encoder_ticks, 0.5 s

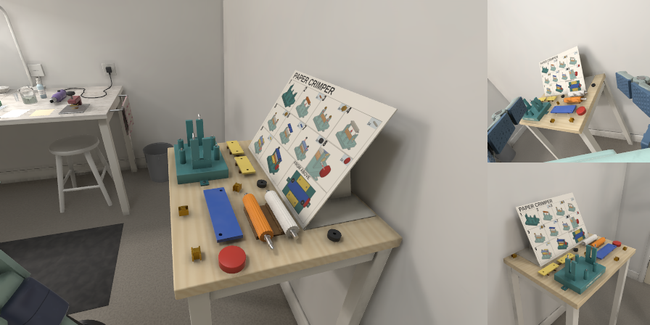R joints 93 39 24 120 53 88 41, 338 -184 310, 65 75 -7, 73 -65 -23, 138. Torso joints 391. Base. Camera 519 -203 399, 1 87 -49, 100 1 2
3103,2490,2320,3411,2646,3047,2514,138,391,0,0,2048

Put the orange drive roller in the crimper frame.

3040,2522,2327,3379,2625,3020,2541,98,391,0,0,2048
